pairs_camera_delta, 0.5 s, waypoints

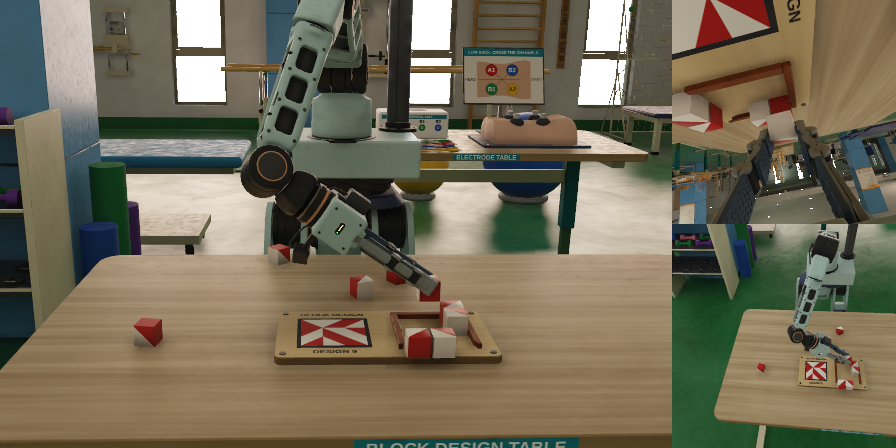R 127 80 1098, 81 56 17, -5 -23 97, 31. Base. Camera 446, 1 -97 -26

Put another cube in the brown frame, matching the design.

position x=+3 y=+2 z=+0 rotation rx=+1.1 ry=+1.0 rz=+0.1 grip=-11 | base forward=+0 left=+0 turn_left=+0.0
